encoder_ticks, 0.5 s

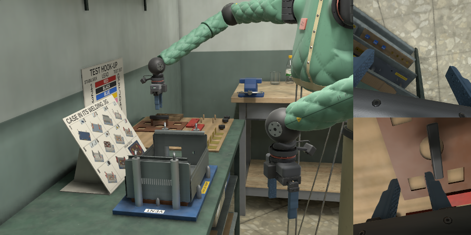R joints 90 81 -119 98 86 -62 -137, 620 -669 134, 0 1 -100, -42 -91 -1, 39. L joints 84 83 -123 129 62 -61 53, 453 455 102, 0 0 -100, 0 100 0, 110. Torso joints 909. Base. Camera 871 1358 583, -16 -96 -24, -98 18 -4
3077,2974,699,3168,3027,1347,485,39,3009,2997,644,3512,2759,1354,2649,110,909,0,0,2048

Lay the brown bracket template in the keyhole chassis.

3031,2970,701,3097,3050,1393,415,39,3009,2997,644,3512,2759,1354,2648,110,909,0,0,2048
